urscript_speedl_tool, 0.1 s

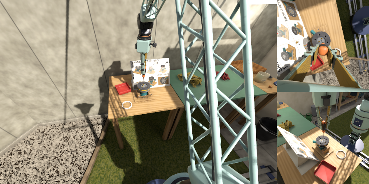R 41 465 788, 0 100 0, -26 0 -97, 31. Base. Camera 778, 0 67 74, 100 0 0

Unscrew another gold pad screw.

speedl(in_tool([-0.008, 0.000, 0.001, 0.00, 0.02, -1.23]), a=5)
rq_move(223)
set_base([0.000, 0.000, 0.00])
